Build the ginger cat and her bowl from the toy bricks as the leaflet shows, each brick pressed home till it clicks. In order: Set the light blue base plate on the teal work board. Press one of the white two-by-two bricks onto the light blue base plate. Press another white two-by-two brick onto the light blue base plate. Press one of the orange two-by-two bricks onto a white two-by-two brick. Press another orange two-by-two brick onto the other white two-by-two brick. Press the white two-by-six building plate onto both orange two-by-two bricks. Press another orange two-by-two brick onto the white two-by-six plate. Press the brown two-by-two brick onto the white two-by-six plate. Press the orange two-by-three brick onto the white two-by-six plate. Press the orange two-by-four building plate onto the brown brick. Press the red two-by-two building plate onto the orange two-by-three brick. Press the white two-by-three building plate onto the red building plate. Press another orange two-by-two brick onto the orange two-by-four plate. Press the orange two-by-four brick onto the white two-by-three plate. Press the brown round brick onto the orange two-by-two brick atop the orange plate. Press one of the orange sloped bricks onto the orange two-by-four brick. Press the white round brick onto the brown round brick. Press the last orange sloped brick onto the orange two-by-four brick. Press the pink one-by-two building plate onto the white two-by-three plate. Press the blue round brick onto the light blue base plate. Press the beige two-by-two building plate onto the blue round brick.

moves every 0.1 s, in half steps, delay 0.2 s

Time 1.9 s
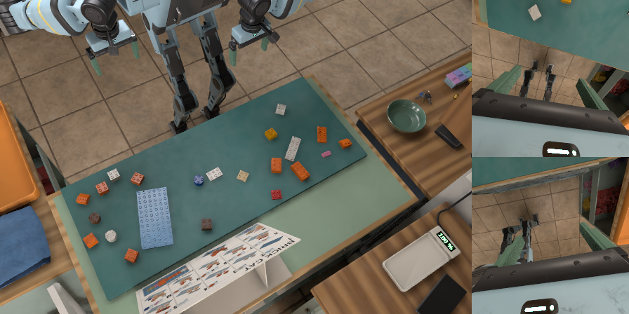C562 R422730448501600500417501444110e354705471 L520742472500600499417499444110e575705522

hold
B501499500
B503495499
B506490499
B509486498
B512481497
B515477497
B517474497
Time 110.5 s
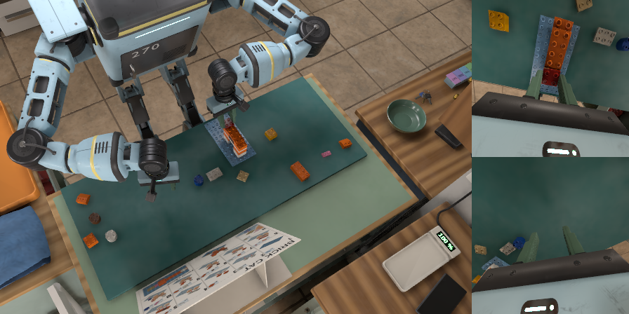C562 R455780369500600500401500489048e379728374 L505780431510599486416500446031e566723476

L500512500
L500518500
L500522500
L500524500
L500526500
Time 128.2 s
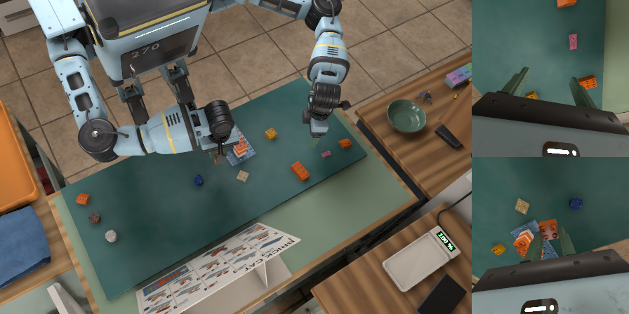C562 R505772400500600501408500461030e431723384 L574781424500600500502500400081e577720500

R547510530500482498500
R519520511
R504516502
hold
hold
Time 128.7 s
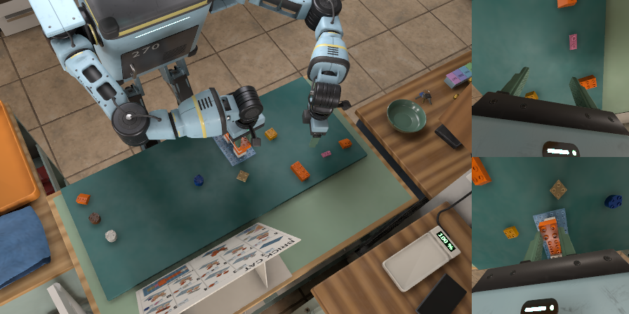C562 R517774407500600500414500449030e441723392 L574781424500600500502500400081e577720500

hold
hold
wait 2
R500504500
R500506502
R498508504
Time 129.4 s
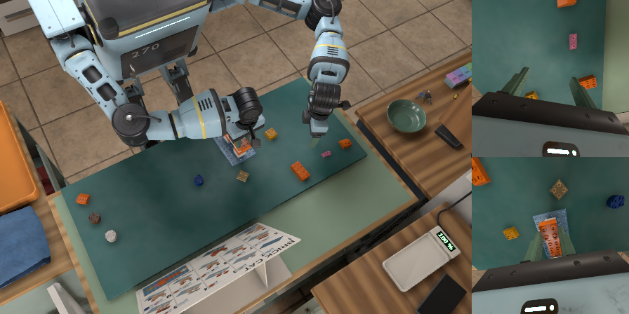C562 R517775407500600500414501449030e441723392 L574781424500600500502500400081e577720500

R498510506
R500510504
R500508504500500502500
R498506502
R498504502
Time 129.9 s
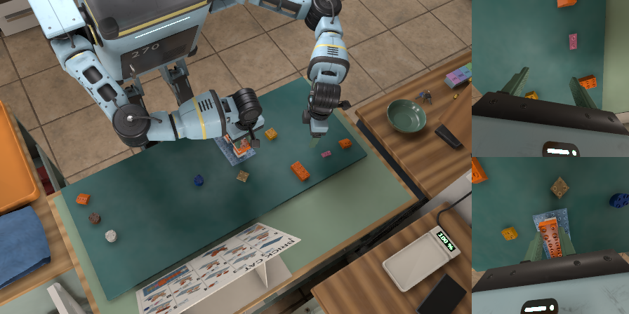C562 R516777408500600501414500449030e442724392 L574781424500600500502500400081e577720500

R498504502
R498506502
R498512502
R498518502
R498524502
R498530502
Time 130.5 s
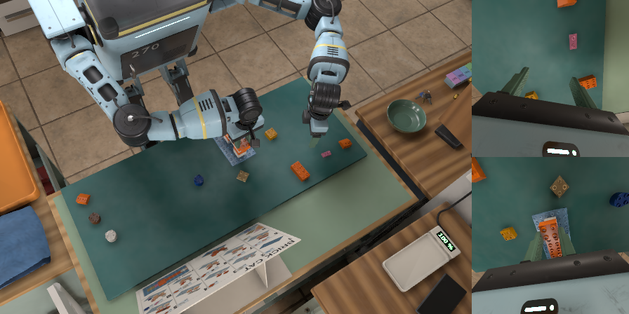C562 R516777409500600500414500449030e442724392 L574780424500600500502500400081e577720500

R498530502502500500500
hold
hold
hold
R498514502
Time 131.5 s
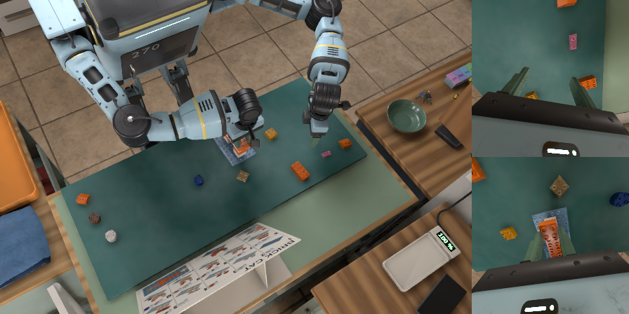C562 R516777409500600501414500449030e441724392 L574780424500600500502500400081e577720500

R502502498500502500500
R500504500
R498504502
R498504502
hold
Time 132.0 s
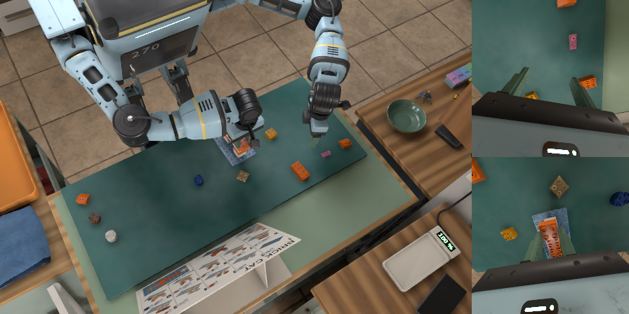C562 R516777409500600501414500450030e441724392 L574780424500600500502500400081e577720501

R498504502
R498510502
R498516502
R498520502
R498520502502500502500
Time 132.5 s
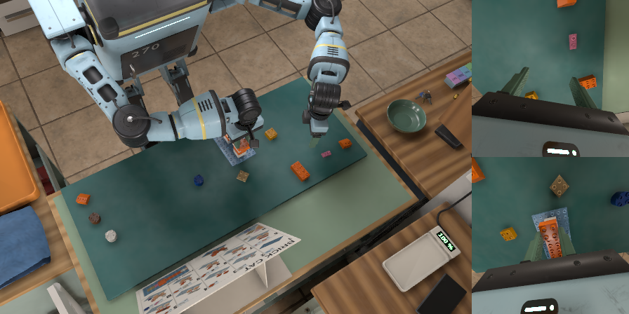C562 R516778409500600500414500450030e441725392 L574780424500600500502500400081e577720500

hold
R498522502
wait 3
R498524502500500500500
hold
R498522502
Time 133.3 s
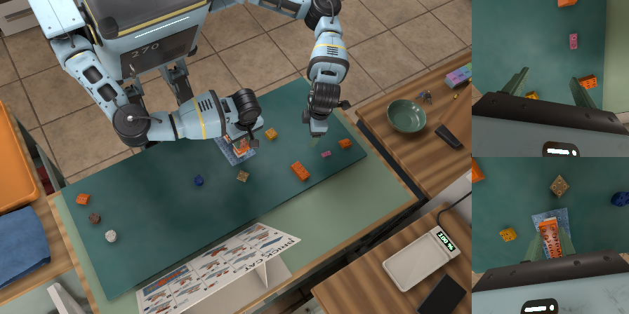C562 R516778409501600499414500450030e441725392 L574781424500600500502500400081e577720500

R498514502
R498504502502500502511
R498502502
hold
R500498500
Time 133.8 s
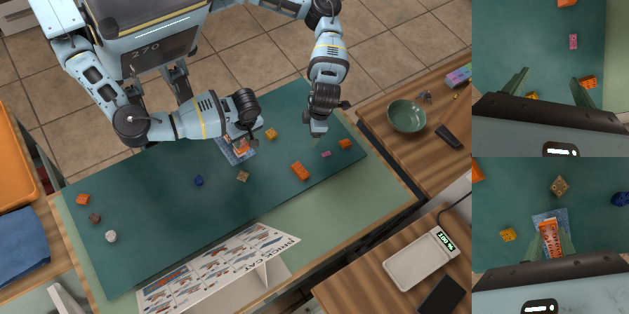C562 R516779409500600500414500450041e441725392 L574781424500600500502500400081e577720500

hold
hold
R500486500 L497506486500492502500
R496470496500500500508 L490508469500480500500
R475458484500506500500 L482512443502464500500
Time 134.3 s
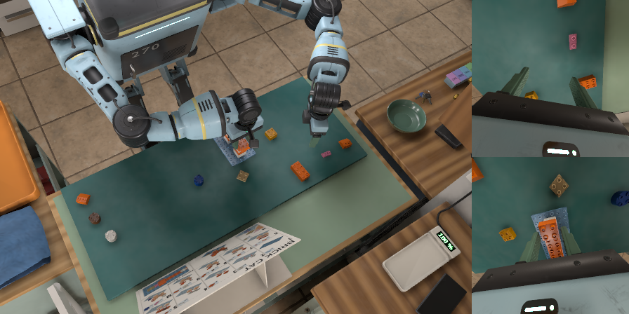C562 R516777409500600500414500450041e441724392 L574781423500600500504500400081e577721499

R448454472500516500500 L476518420500448500500
R418476458500524500500 L471522408500442498500
R402504448500528500500 L471520412500444498500
R393518444502530502500 L479514433500458498500
R393518446502532502500 L489508461498474498500
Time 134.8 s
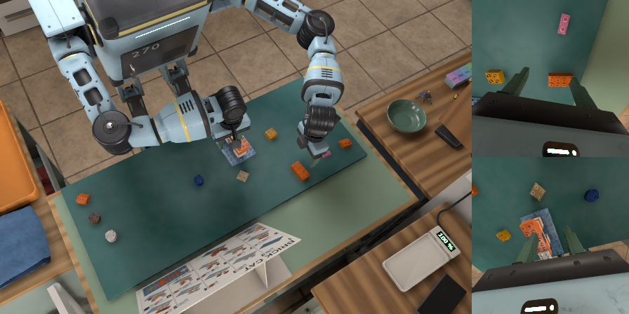C562 R496770399501600500406501467049e425722381 L567786400500600501551501414081e567724478

R394520448500532502500 L497504482498488500500
R394518448500530502500
R393518446500530502500
R395520444500530500500
R395520446500530500500
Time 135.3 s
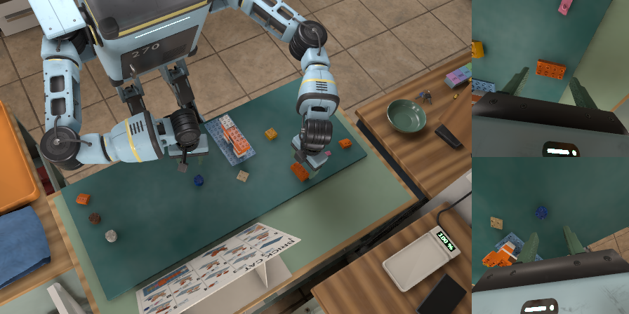C562 R467775384500600500400500497049e394725373 L566786397500600500558500419081e564725473

R393518446500530502500
R395518446502530502500
R395518446502532502500
R393518446500532502500
R396518448500530500500
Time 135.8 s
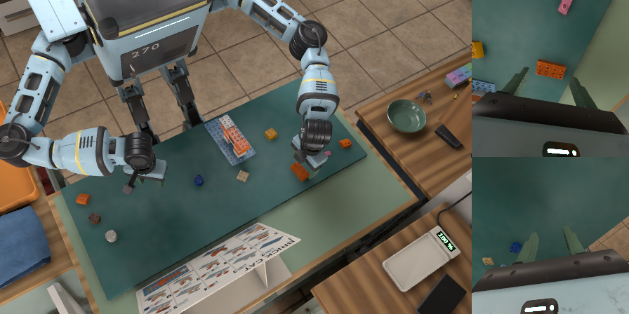C562 R440780370500600501403500523049e364725377 L566787397500600500558500419081e564725473

R395518446500530500500
R397518446500530502500
R404518449500528502500
R414516457498524500500
R437510469498518500500
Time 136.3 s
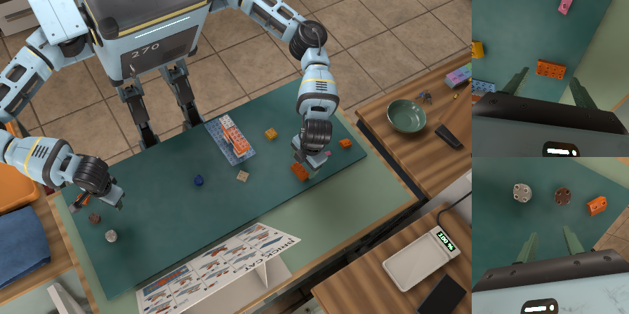C562 R411785355500600501413500550049e342721387 L566787397500600500558500419081e564725473

R464506481500512502500
R483504489
hold
hold
hold
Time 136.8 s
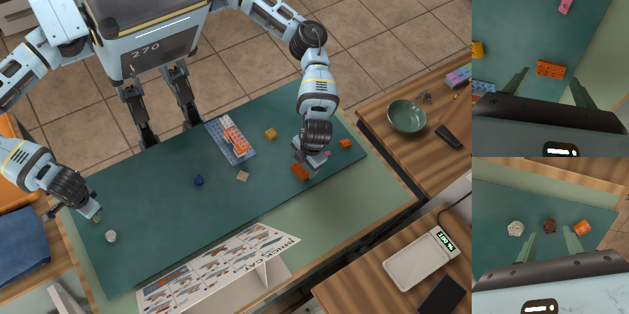C562 R401786350500600500419500558049e337720390 L566787397500600500558500419081e564725473

L500506500
L500514500
L500522500
L500526498
L500530500
L500530500
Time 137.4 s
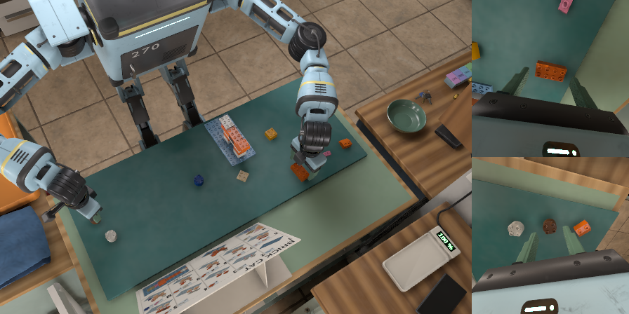C562 R401786350500600500419499558049e337720390 L566792396500600500558500419081e563727473

L500522500
L500514500
L500508500
hold
hold
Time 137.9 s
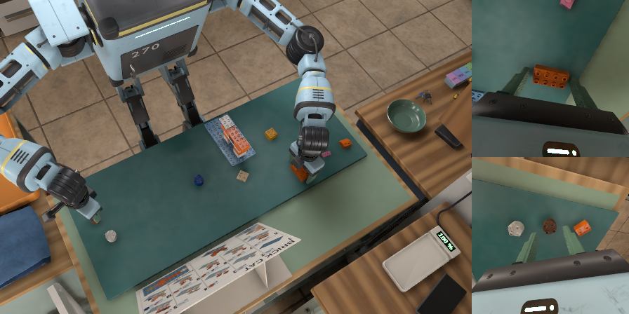C562 R401786350500600500419499558049e337720390 L566796396500600500558500419081e562729472

L500498500500500500470
hold
hold
hold
hold
hold
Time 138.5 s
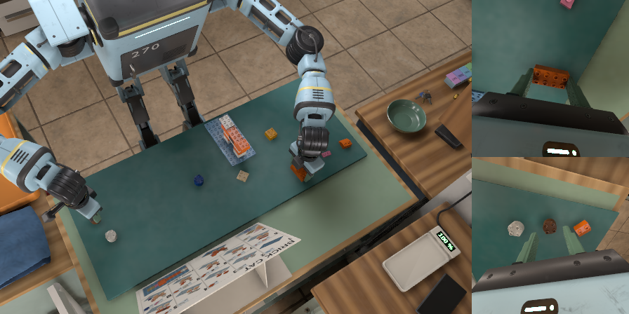C562 R401786350500600500419499558049e337720390 L566796396500600500558500419062e562729472

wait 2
L500486500
L498466500
L487438507500510500500
L469418518500524500500
L442420533500544500500
L418438549502562502500
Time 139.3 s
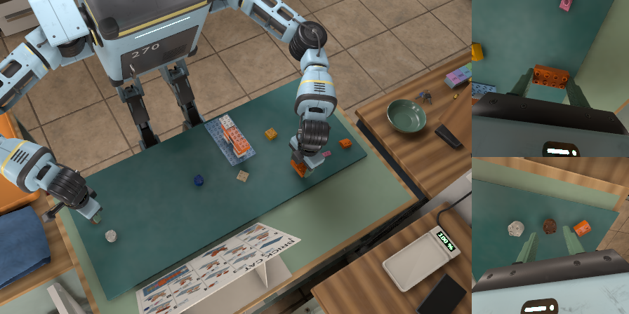C562 R402786350500600500419499558049e337720390 L561781399500600499547499412062e566724475

L402454558502572502500
L398462558502578502500e514478521
L394466560502580502500
L394464560502578502500
L394466560502578502500
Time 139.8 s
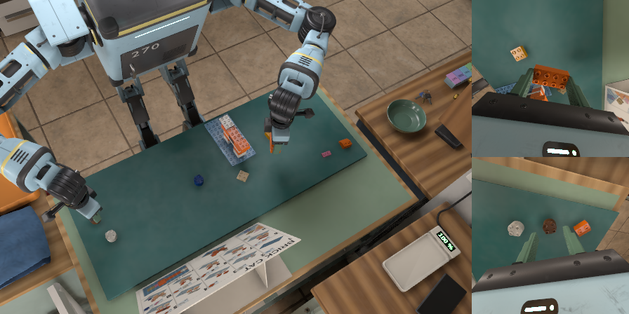C562 R401786350500600500419499558049e337720390 L534769415500600499478500402062e571717482

L396466560502580502500
L400474558502576502500
L410488551502568500500
L433516537502550500500
L460538521500530502500
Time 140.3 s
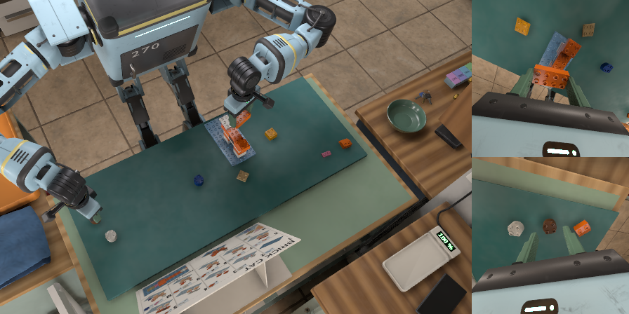C562 R401786350500600500419499558049e337720390 L509762429501600500424500435062e568715477

L481544510500514502500
L494536504
L500520500
L500506500
hold
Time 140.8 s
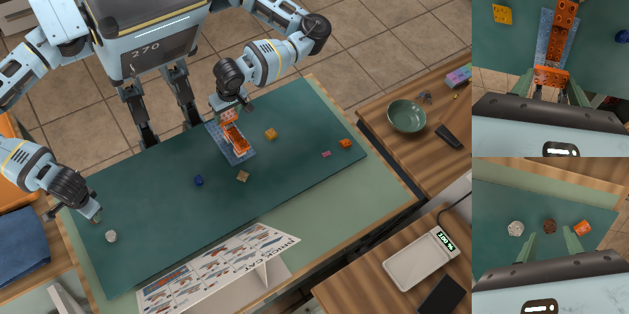C562 R402786350500600500419499558049e337720390 L504771431500600500416500446062e566720476

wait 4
L502502500
L502506498
L502510498
L502510498500502500500
L504510498
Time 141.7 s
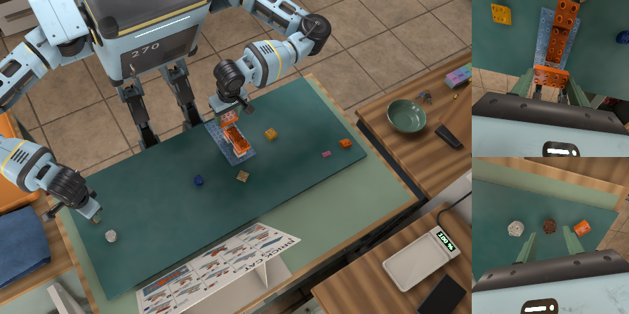C562 R401786350500600500419499558049e337720390 L504773431500600500416500446062e566721476

L504508498
L502506498
L502506496
L500512498
L500516500
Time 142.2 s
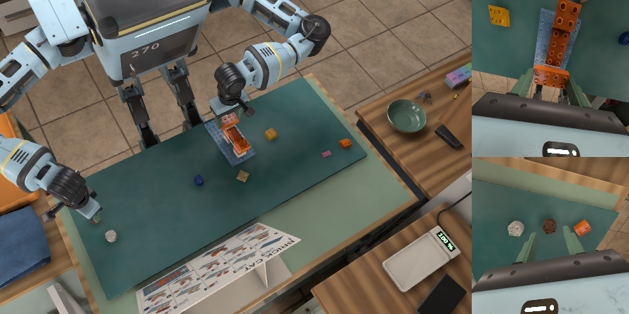C562 R401786350500600500419500558049e337720390 L505775431500600500415500447062e566722476

L500522500
L500522500
hold
R502500498
hold
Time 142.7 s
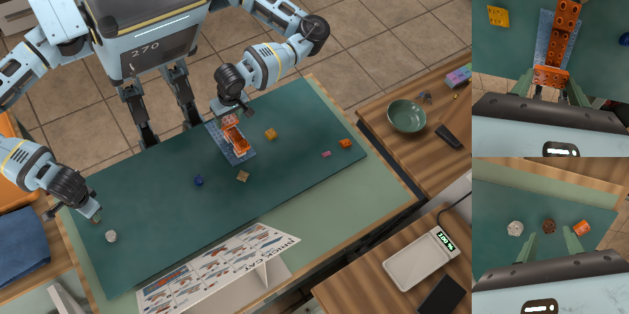C562 R401786351500600500419499558049e337720390 L505775431501600499415500447062e566723476

hold
L500512500
L500504500502500502511
L500502500
hold
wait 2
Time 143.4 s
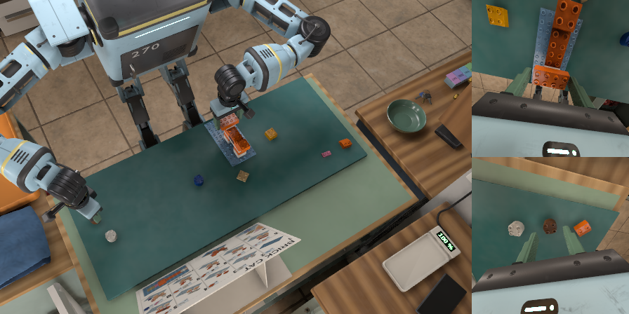C562 R402786350500600500419500558049e337720390 L505776431500600500415500447073e566723476

hold
R500510500 L500486498e502484496
R500522500 L502468500500498500500
R500532500e504502498 L508442499500492500500
R500534500 L522422498500482500476
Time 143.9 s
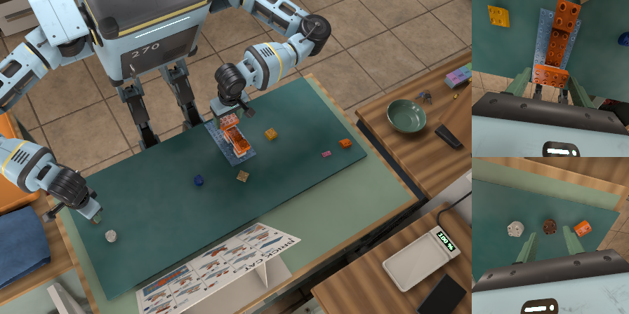C562 R401788350500600501419499558049e338721390 L505772431500600500416500446073e567720476

R502530502 L550432496500460500500
R500526502500500498469 L574458496500438500500
R502514500 L588488495500428500500
L590514495500426500500
L590528495502426500500
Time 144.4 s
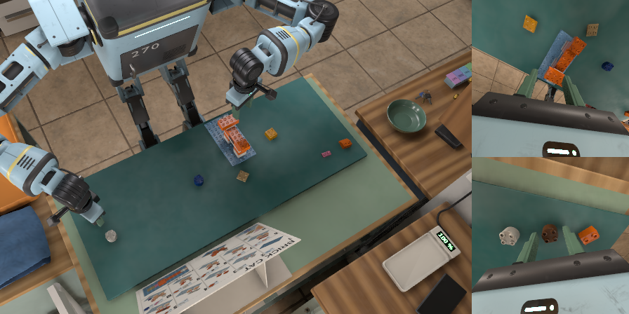C562 R401795350500600500419500558034e338722390 L520758430500600500446499416049e573713485

L590530495500426498500
L590530495500426498500
L590530495500426498500
L590530495500426500500e508506531
L590530495500426500500e508502527
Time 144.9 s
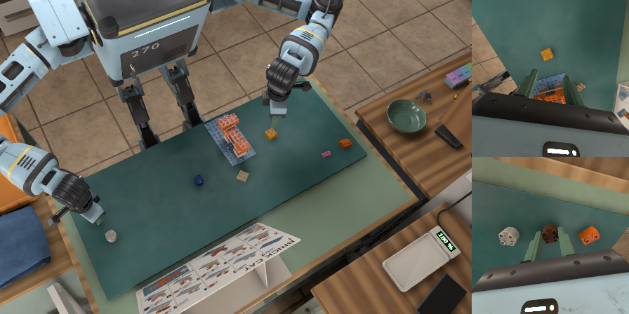C562 R402795350501600500419500558030e338722390 L545766429500600500516500401049e577716498

L590528495500426498500
L588528495500428498500
L588528495500426498500
L588530495500426498500
L588530495500428498500
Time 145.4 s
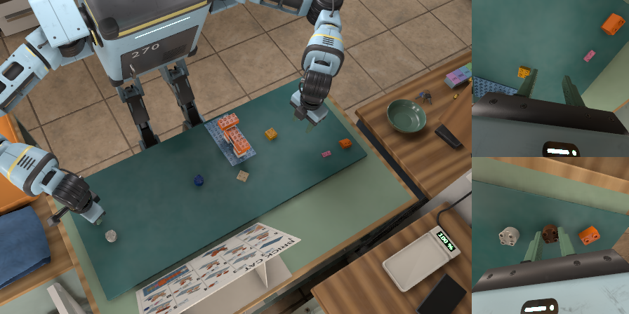C562 R402795350501600500419500558030e338722390 L570774427499600501577501437049e578718503

L588530495500426498500
L590530493498426498500
L588528495498428498500
L582526496500432498500
L572524494500440498500
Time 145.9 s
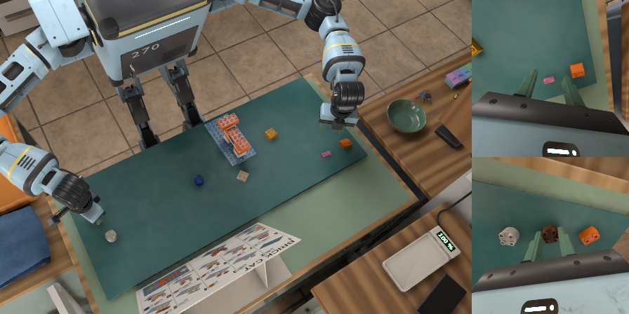C562 R402795350500600500419500558030e338722390 L597783426499600500600501510049e577722501

L554516496500456498500
L534510497500472498500
L514504497500488498500
hold
hold
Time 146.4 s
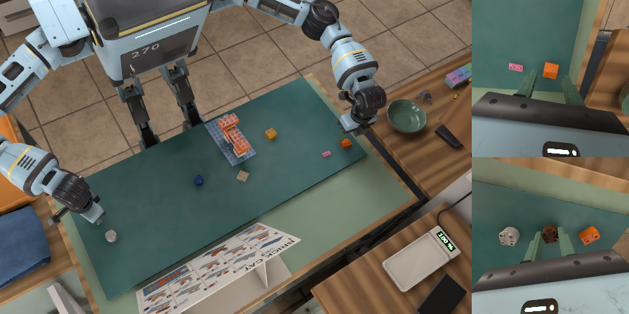C562 R402796350500600500419500558030e338722390 L608787426500600500592500539049e575723494

R502486502
R508474505500496502500
R538472519500488502500
R573476536500480500500
R594476545500474500500
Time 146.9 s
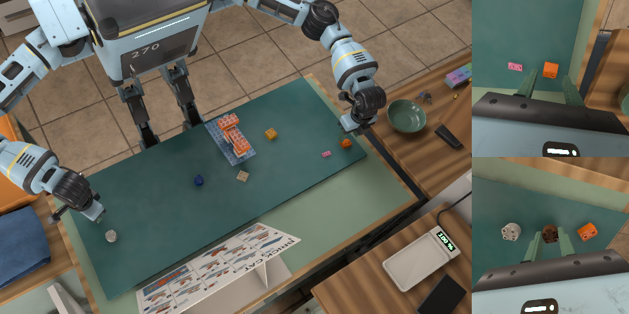C562 R405791352500600500416500555030e340722389 L608787426500600500592500539049e575723495

R600476550500470500500e563510463
R605476554500470498500e573508462
R605476554502470498500e579508464
R604478552502470500500
R604476552500470500500
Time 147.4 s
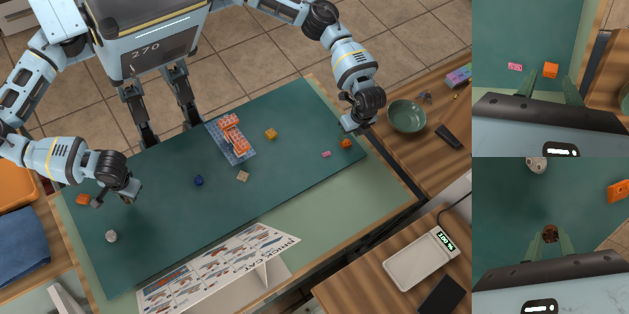C562 R436784368500600500404500527030e358725379 L608787426500600500592500538049e575723494

R604476552500470500500
R604476552500470498500
R604478552500468498500
R604478552500470500500
R605478554500470500500
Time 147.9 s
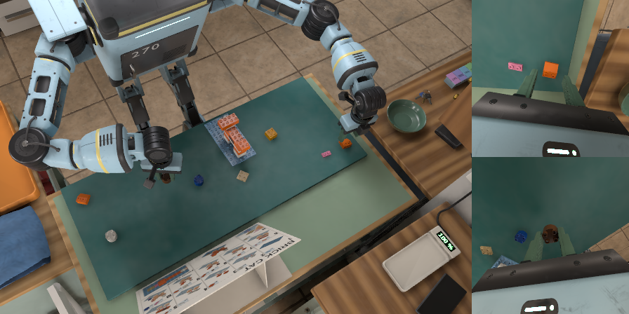C562 R466777382500600500400500497030e387727373 L608787426500600500592500538049e575723494

R605476554500470498500
R604476552500470498500
R604478552500470498500
R604476552500470498500
R604476552500470498500
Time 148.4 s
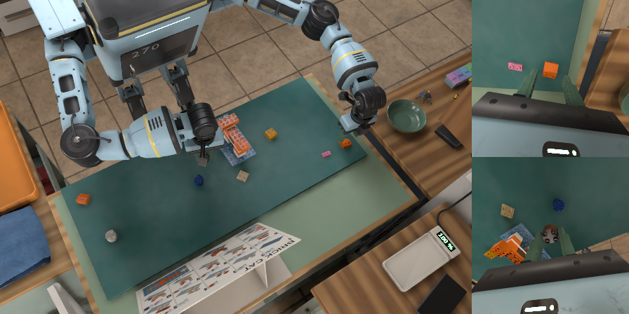C562 R495771397500600501405500469030e418724378 L608787426500600500592500538049e575723494

R598480548500472498500
R584488542500476498500
R552502526500484498500
R521518510
R504518500
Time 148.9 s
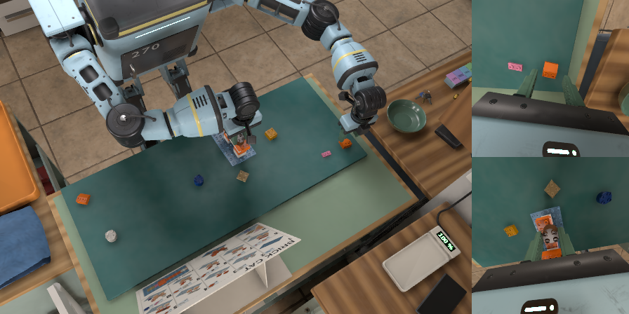C562 R516768408500600501414500450030e441720391 L608787426500600500592500538049e575723494

hold
R500500500
hold
hold
hold
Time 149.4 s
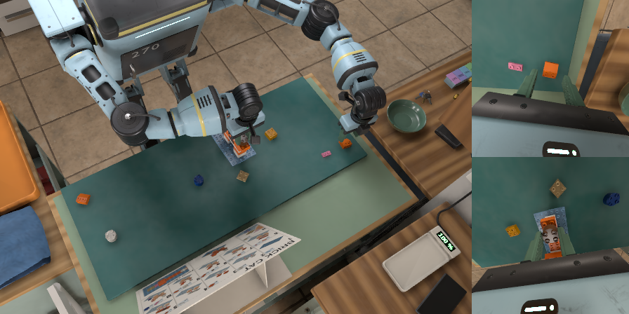C562 R516770408500600501414501450030e441721391 L608787426500600500592500538049e575723494

hold
R502504500498498500500
R506508500
R506508498500498500500
R504508496
R502508496
R502508498
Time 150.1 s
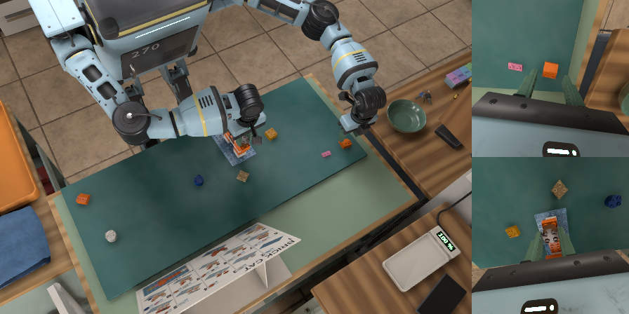C562 R517772407500600500414500448030e442721392 L608787426500600500592500538049e575723494

R500510500
R500514500
R500520500
R500522500
hold
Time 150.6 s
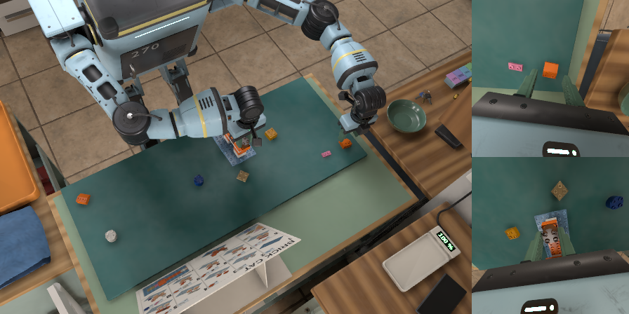C562 R517773407500600500414500449030e442722392 L608787426500600500592500538049e575723494

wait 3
R500510500
R500502500502500500512
R500500500
R500500500500500500500
hold
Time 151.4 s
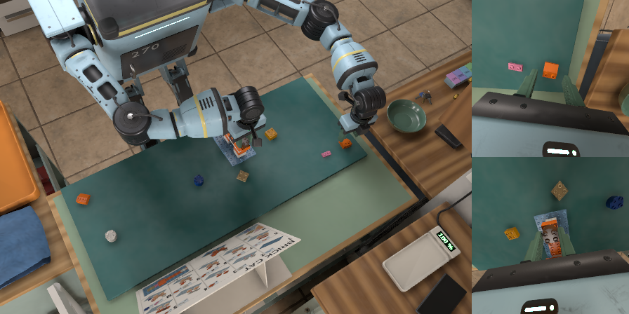C562 R517773407500600500414500449041e442722392 L608787426500600500592500538049e575723495

hold
hold
R500486498 L502508500
R496472496500500500507 L502516500
R477458484 L500524500
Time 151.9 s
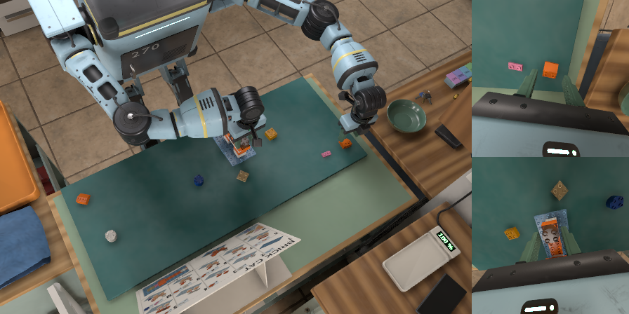C562 R517772407500600500414500449042e442721392 L608787426500600500592500538049e575724494

R455454467 L500530500
R430478449 L500532498
R413508439 L500530498
R405522435 L500524498
R405524435500498500500 L500518500500500500469
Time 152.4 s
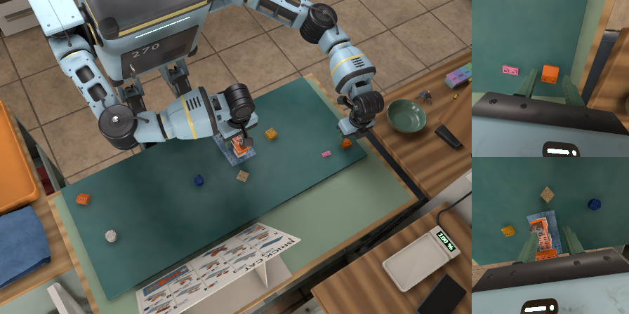C562 R505765398500600500414500449049e428719382 L608794425500600500592500538049e574727493

R407524435
R407524435
R404522433
R404524433
R407522435500498502500
